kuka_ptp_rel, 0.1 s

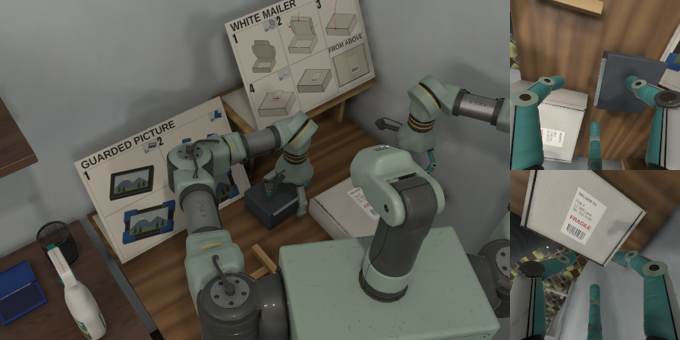R joints 95 48 -101 98 -119 99 -97, 515 -277 1058, 0 0 -100, 44 -90 0, 65, tips 0 -40 147, 35 20 147, -35 20 146. L joints 81 12 -94 81 -129 100 110, 527 15 979, 0 0 -100, 33 94 0, 100, tips 0 58 147, 50 -29 147, -50 -29 147. Torso joints 491. Base. Camera -323 228 2056, 66 -9 -75, -14 -99 0

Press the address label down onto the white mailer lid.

END
